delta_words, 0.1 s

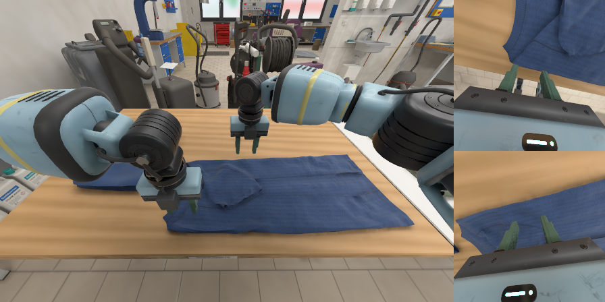R 66 347 393, 0 100 0, 100 0 3, 46. L -107 346 179, 0 100 0, 100 0 3, 46. Base. Head 0 42. Camera 436, 0 67 74, 100 0 0

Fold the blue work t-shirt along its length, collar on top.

R right 1 tipaway 0 L right 1 B501514500
